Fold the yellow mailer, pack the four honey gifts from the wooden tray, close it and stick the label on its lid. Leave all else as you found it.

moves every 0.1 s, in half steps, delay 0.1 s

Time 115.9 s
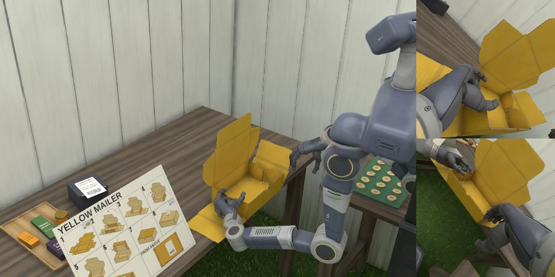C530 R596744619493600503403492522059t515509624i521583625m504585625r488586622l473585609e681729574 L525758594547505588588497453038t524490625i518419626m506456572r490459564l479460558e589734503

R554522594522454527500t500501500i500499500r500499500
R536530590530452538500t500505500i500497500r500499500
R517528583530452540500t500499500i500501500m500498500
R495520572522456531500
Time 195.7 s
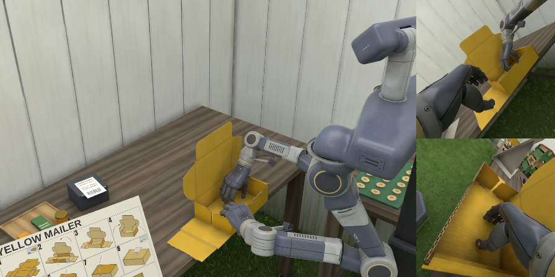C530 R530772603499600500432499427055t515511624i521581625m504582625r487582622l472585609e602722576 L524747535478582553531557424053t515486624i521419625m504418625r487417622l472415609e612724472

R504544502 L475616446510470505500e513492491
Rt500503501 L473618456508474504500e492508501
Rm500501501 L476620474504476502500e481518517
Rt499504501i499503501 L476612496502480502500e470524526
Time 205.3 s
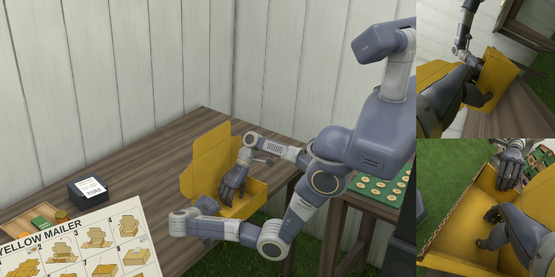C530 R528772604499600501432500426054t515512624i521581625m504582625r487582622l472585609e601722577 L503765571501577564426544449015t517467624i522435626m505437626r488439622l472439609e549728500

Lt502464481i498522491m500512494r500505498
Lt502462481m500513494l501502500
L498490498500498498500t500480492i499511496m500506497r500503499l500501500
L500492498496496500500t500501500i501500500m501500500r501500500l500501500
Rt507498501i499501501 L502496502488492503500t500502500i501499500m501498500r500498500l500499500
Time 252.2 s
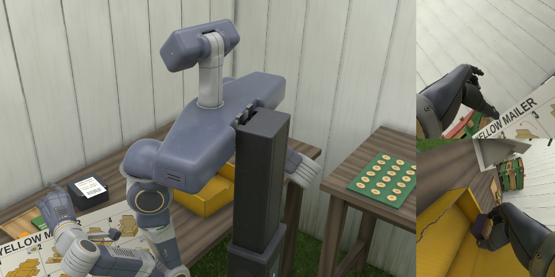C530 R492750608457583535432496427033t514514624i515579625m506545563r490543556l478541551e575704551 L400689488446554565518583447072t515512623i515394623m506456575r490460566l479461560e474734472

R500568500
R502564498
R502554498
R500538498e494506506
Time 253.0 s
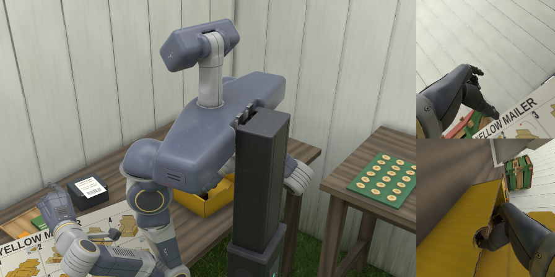C530 R492770608457583536432496427033t514514624i515579625m506545563r490543556l478541551e571710551 L400689488446554565518583447072t515512623i515394623m506456575r490460566l479461560e474734472

hold
R502500500t501510499i501490499
R502498500t500503500i500497500
Rt500499500i500501500
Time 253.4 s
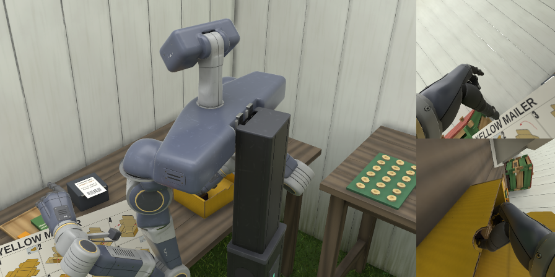C530 R492770608457583536432496427033t514514624i515579625m506545563r490543556l478541551e571710551 L400689488446554565518583447072t515512623i515394623m506456575r490460566l479461560e474734472

R500496498t500498500i500502500
R500486498t499497500i500503500
R500442500t499496500i500504500
R498398496498502500500t500495500i500506500m500499505r500498503l500499503
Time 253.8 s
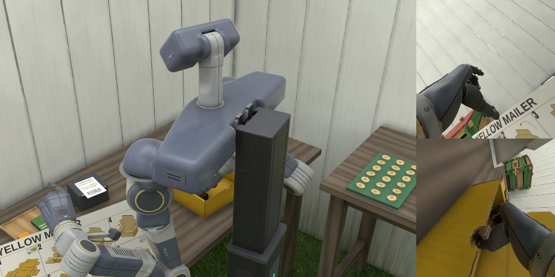C530 R492769608457583536432496427037t515511624i515582625m506545563r490543556l478541551e571709551 L400689488446554565518583447072t515512623i515394623m506456575r490460566l479461560e474734472

R488388475498504498500i500504500m500498507r500499503e523468491
R471402452498508496500t501498500m500499507r500498506l501498506e519470481
R451440423496512496500m500500506r500500504l501499503e510478467
R434476402496514496500r500500504
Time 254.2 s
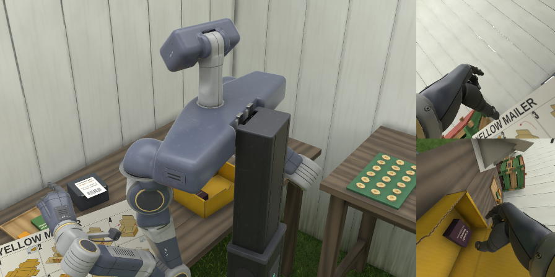C530 R490749605458584536431496428043t514506624i515587625m506543569r490542559l478540553e575703548 L400689488446554565518583447072t515512623i515394623m506456575r490460566l479461560e474734472

R422490399496514496500m500501503r500500502l500500502
R413490410494514496500r500500502l500499502
R399486442496510498500m500500501r500500502l500500502e437578520
R385482477498508498500l500500502e395614547
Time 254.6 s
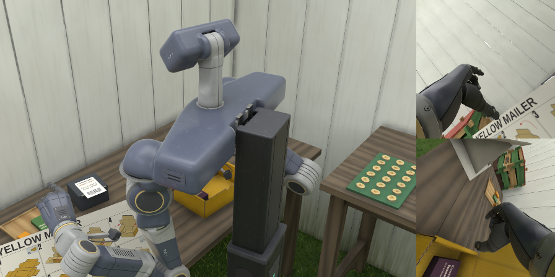C530 R473743582467587537422497437044t515506624i515587625m506544574r490541564l479539558e573705543 L400689487446554565518583447072t515512623i515394623m506456575r490460566l479461560e474734472

R380482500498506498500r500499501e366616566
R379482510498504498500e348596561
R379480512498504500500e339572544
R377478512498504500500
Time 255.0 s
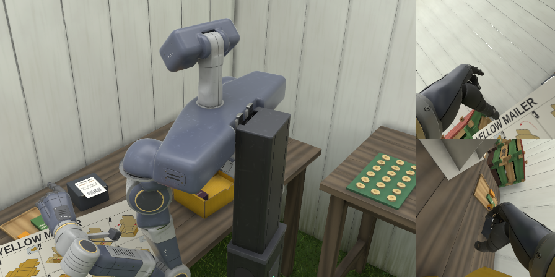C530 R447740580470588538419498441044t515506624i515587625m506543574r490540566l478539559e545728555 L400689488446554565518583447072t515512623i515394623m506456575r490460566l479461560e474734472

R377478512
R375478512500504500500
R375482506498506500500
R376486498496508500500
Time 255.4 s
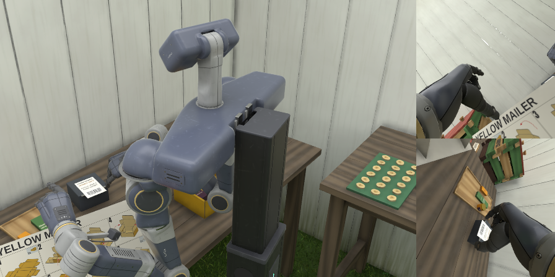C530 R419736583472588538418499443044t515506624i515587625m506543574r490540566l478539560e511734561 L400689488446554565518583447072t515512623i515394623m506456575r490460566l479461560e474734472

R377496486496514500500
R377508474494518498500
R380514464492520496500
R384520463492520498500e417456481
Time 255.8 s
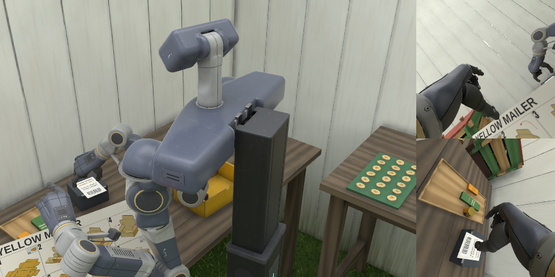C530 R392735580479591537412499452044t515506624i515587625m506543574r490540566l478539560e487729562 L400689488446554565518583447072t515512623i515394623m506456575r490460566l479461560e474734472

R404548470494518498500
R433576478496512500500
R467562488498506502500
R492532498
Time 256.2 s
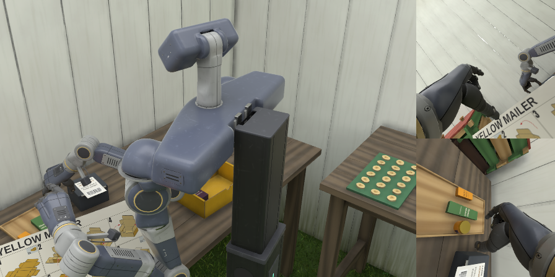C530 R370745573487593535407501464044t515506624i515587625m506543574r490540566l478539560e473721559 L400690487446554565518583447072t515512623i515394623m506456575r490460566l479461560e474734472

R502512500
hold
hold
hold
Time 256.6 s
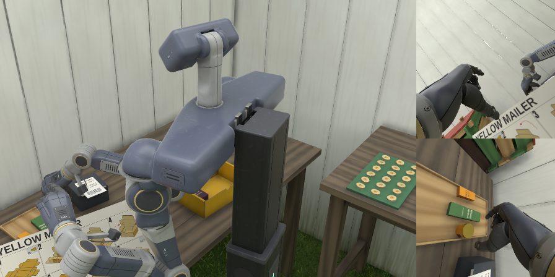C530 R369750573487593535406500465044t515506624i515587625m506543574r490540566l478539560e473721559 L400689487446554565518583447072t515512623i515394623m506456575r490460566l479461560e474734472

hold
hold
R504498502
R506498502
hold
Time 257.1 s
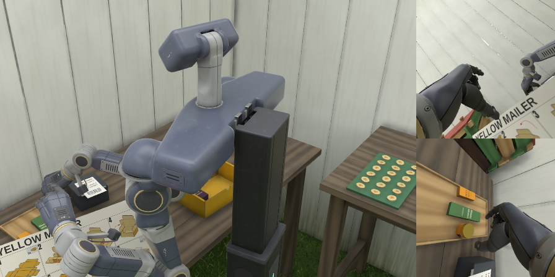C530 R369750573487593535407500464044t515506624i515587625m506543574r490540566l478539560e473721559 L400690487446554565518583447072t515512623i515394623m506456575r490460566l479461560e474734472

hold
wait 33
R504530504
R506560506t500505500i500495500m500500499
R506562504t500503500i500497500m499500500
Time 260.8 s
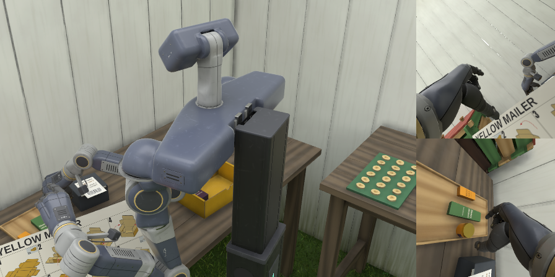C530 R369752573487593535407500464044t515506624i515587625m506543574r490540566l478539560e474722559 L400689487446554565518583447072t515512623i515394623m506456575r490460566l479461560e474734472

R504548502t500505500i500496500m500500499
R504536500t500501500i500501500m500500501
R502522500i500501500
R502510500t500499500
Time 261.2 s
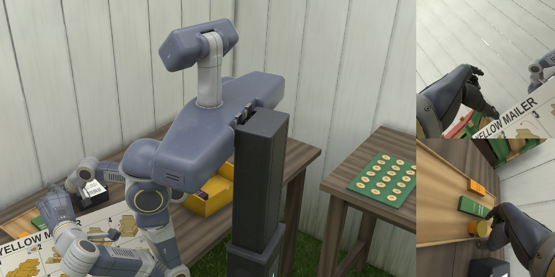C530 R370764574487593535407500465038t515510624i515583625m506543574r490540566l478539560e477724559 L400690487446554565518583447072t515512623i515394623m506456575r490460566l479461560e474734472

hold
hold
hold
Rt500505500i500495500
hold
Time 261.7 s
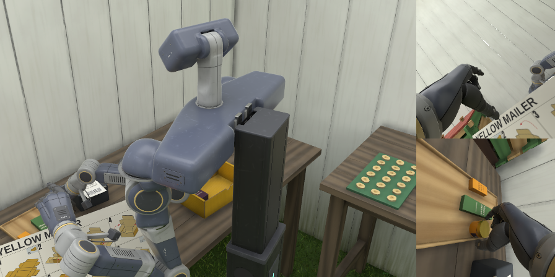C530 R370766574487593535407500465039t515510624i515584625m506543575r490540566l478539560e477724559 L400690487446554565518583447072t515512623i515394623m506456575r490460566l479461560e474734472

Ri500495500
Rt500504500i500495500
Ri500495500
Rt500503500i500495500
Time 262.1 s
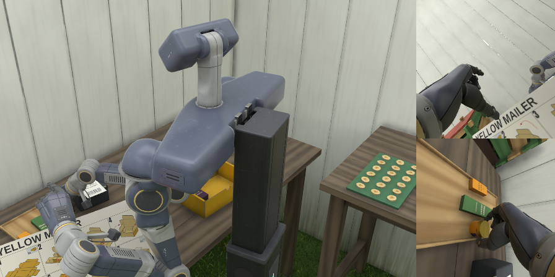C530 R370766574487593535407500465031t515515624i515578626m506543575r490540566l478539560e477724559 L400690487446554565518583447072t515512623i515394623m506456575r490460566l479461560e474734472

Rt500504500i500495500
Rt500504500i500498500
Rt500501500i500497500m500500499
Rt501506499i501492498m500500498r500500499l501500499
Rt501511498i501488497m500500497r500500497l501500497
Rt501513498i501487497m500500497
R502488500t501513498i501487498m500500497r500500497l501500497
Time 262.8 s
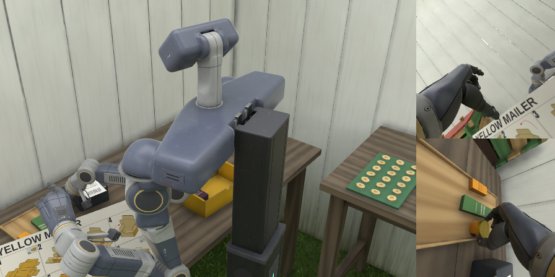C530 R370766574487593535407500464025t515518624i515573625m506543572r490540564l479539558e477724559 L400690487446554565518583447072t515512623i515394623m506456575r490460566l479461560e474734472

R502472500m500500497r500500497
R506440498m500500497l501501498
R514402493500498500500m500500497r500500497l500500498
R539394480500492500500
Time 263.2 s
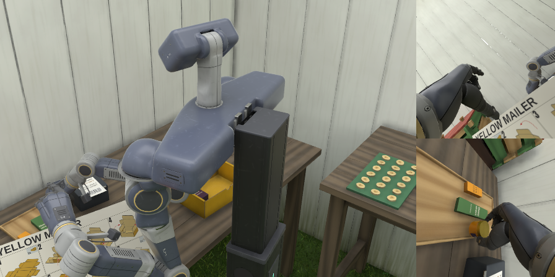C530 R371756573487593535407500464025t515518624i515572625m506544568r491540561l480540555e476723559 L400690487446554565518583447072t515512623i515394623m506456575r490460566l479461560e474734472

R577418461500486500500t500513498m500500497r500501497l500500498
R603446448500480498500
R616462445500478498500m500500497r499501498
R621474460500480498500m500501498r499501499l500501499
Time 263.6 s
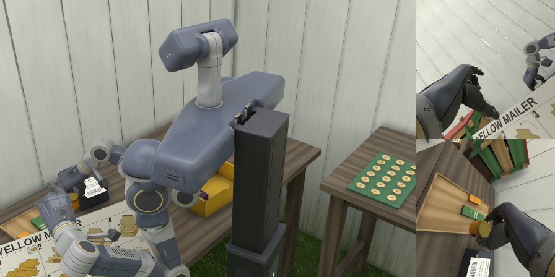C530 R388740565482593533411500454025t515518624i515572625m506544565r491541558l479539553e484727558 L400690487447554565518583447072t515512623i515394623m506456575r490460566l479461560e474734472

R627486482500482498500
R630496506500486498500
R628506528500490498500m500501499r500501499l500501499
R628512538498492498500
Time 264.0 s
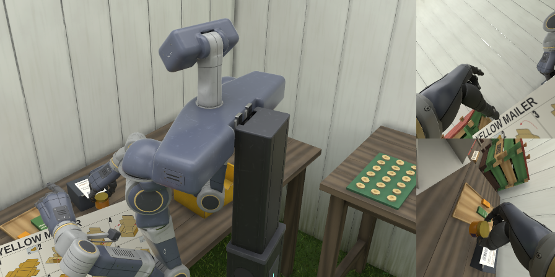C530 R415737563478592531418500443025t515518624i515572625m506545563r490542557l479540552e504734560 L400690487447554565518583447072t515512623i515394623m506456575r490460566l479461560e474734472

R628512542498492498500
R628512542500492498500
R628512540500492498500e631470482
R628512540500492500500e630456472
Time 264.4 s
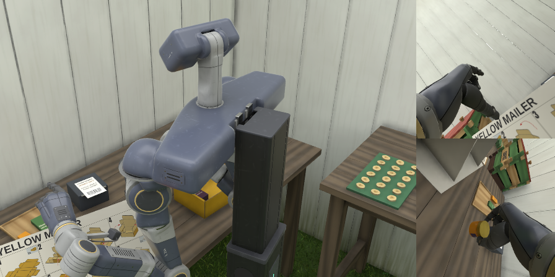C530 R442740572477593529421500438025t515518624i515572625m506545562r490542556l478541551e531733559 L400689488447554565518583447072t515512623i515394623m506456575r490460566l479461560e474734472

R628512542500492500500e621442456
R626510542500492498500
R624504542500494498500
R623494546500494498500
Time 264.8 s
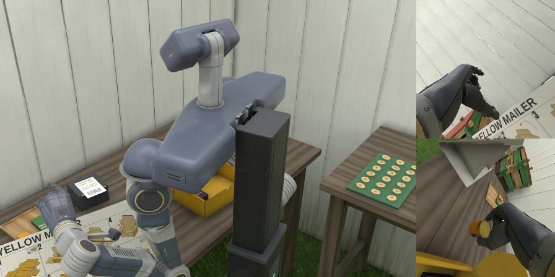C530 R469742581475593528425500433025t515518624i515572625m506545562r490542556l478541551e557721550 L400689488446554565518583447072t515512623i515394623m506456575r490460566l479461560e474734472

R621482550500494498500
R615488553500494500500
R607508559500494500500
R581520551500496498500
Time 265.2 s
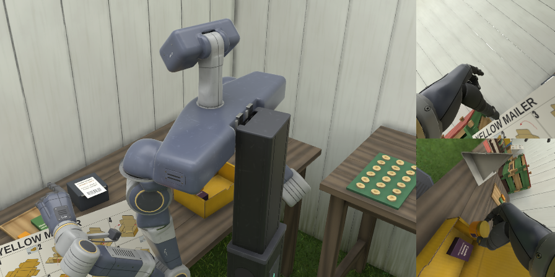C530 R495740592473592527429499430025t515518624i515572625m506545562r490542556l478541551e565711540 L400689487446553565518583447072t515512623i515394623m506456575r490460566l479461560e474734472

R540518529500498498500
R513510511
R502504502
hold
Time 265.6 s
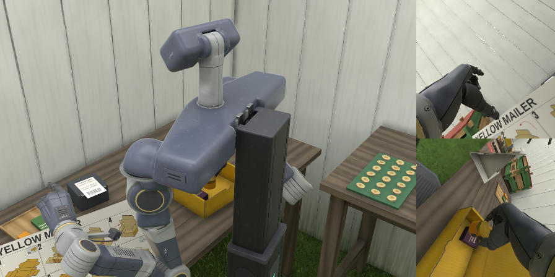C530 R503743598473593526430500429025t515518624i515572625m506545562r490542556l478541551e567711541 L400689488446554565518583447072t515512623i515394623m506456575r490460566l479461560e474734472

hold
hold
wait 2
R498500498
hold
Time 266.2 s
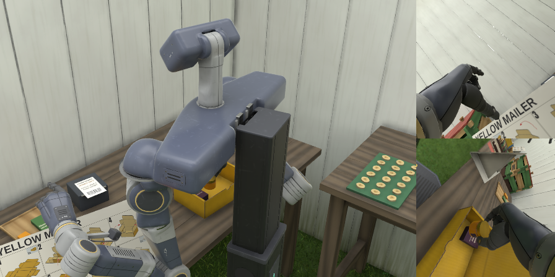C530 R503743598473593526430500429025t515518624i515572625m506545562r490542556l478541551e567711541 L400689488446554565518583447072t515512623i515394623m506456575r490460566l479461560e474734472

hold
hold
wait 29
R500522498
R500548498t499513498r500501500
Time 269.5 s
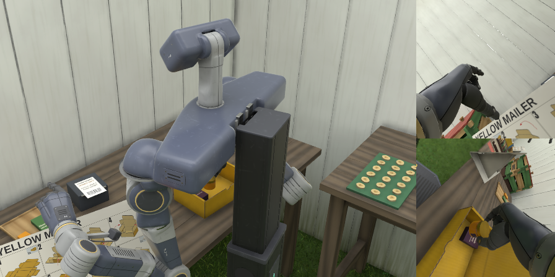C530 R503744597473593526430500429025t515518624i515572625m506545562r490542556l478541551e567711541 L400689488446554565518583447072t515512623i515394623m506456575r490460566l479461560e474734472

R500564498
R500570498
R500564498
R500552500
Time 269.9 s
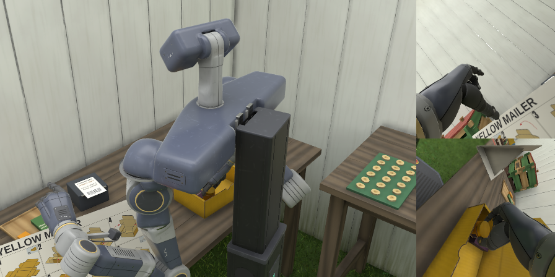C530 R503758597473593526430500429025t513518624i515572625m506545562r490543556l478541551e565711538 L400689488446554565518583447072t515512623i515394623m506456575r490460566l479461560e474734472

R500536500
R500524500
R502512498
Rt502513498
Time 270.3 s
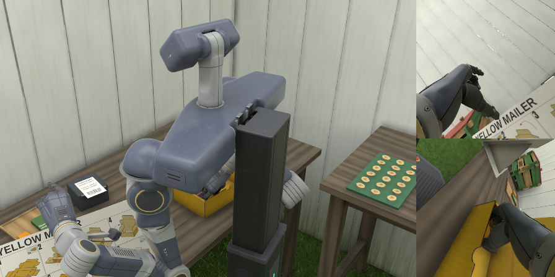C530 R502766597473593526430500429025t513518624i515572625m506545562r490543556l478541551e564712537 L400689488446554565518583447072t515512623i515394623m506456575r490460566l479461560e474734472

hold
R500498500
Rt501511498i502490498
Rt500504499i501496499
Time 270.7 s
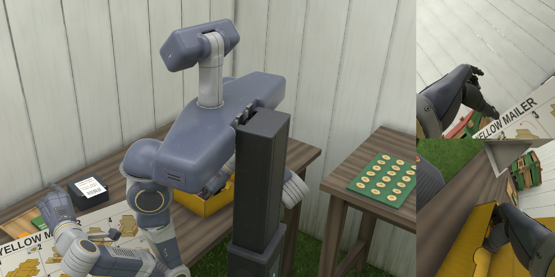C530 R503766597473593526430500429026t514518624i515572625m506545562r490543556l478541551e564712537 L400689488446554565518583447072t515512623i515394623m506456575r490460566l479461560e474734472

R500496500t500499500i500501500
Rt499498500i499502500
R500490498t500497500i500503500
R500448498t500496500i500504500
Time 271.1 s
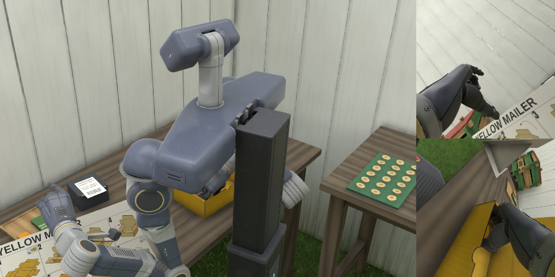C530 R502765597473593526430500429029t514516624i515575625m506545562r490543556l478541551e564712537 L400689488446554565518583447072t515512623i515394623m506456575r490460566l479461560e474734472

R494400496t500492500i500509500m500499505r500500503l501498502
R461400480t501494500m500499506r500500504l500498505
R426426459t501497500m500500506r500499504l500499504
R401456448m500500506r500496505l500500503
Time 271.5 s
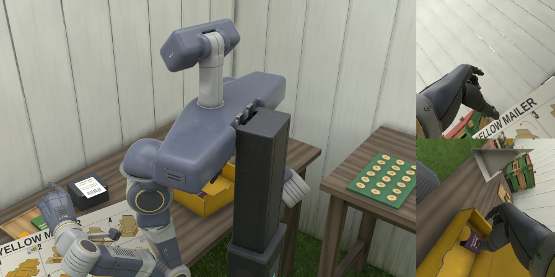C530 R497747594474593527430500429039t514509624i515583625m506544568r490543559l478539554e565711538 L400689488446553565518583447072t515512623i515394623m506456575r490460566l479461560e474734472

R387482443m500499505r500497504
R381490444m500499504r500498503l500500502
R379490450r500500502
R377490454l500500502
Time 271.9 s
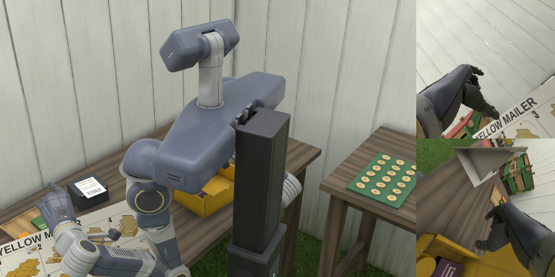C530 R472743582474593527430501429039t515509624i515584625m506543574r490539564l478539557e560718546 L400689487446554565518583447072t515512623i515394623m506456575r490460566l479461560e474734472

R377490456r500501501
R376488458r500501501l501500502
R376488458
R377488456
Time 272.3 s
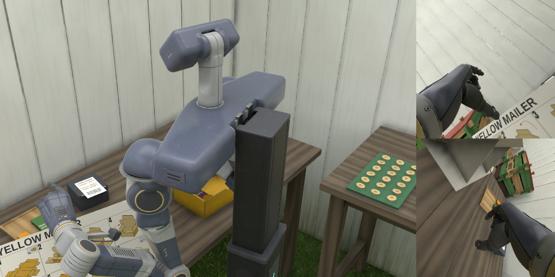C530 R444741573474593526430500429039t515509624i515584625m506543574r490540566l479539559e538731558 L400689488446554565518583447072t515512623i515394623m506456575r490460566l479461560e474734472

R376488458
R378488458
R378488460
R378492466
